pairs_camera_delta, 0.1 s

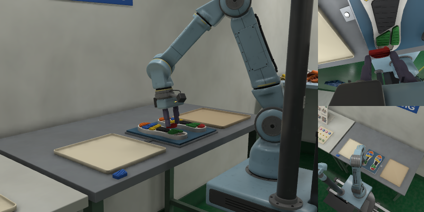R 35 59 1219, 15 99 7, 67 -15 73, 40. Base. Camera 382, 0 -98 -20

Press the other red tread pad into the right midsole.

position x=+23 y=+6 z=+4 rotation rx=+0.0 ry=+8.9 rz=+1.3 grip=-9
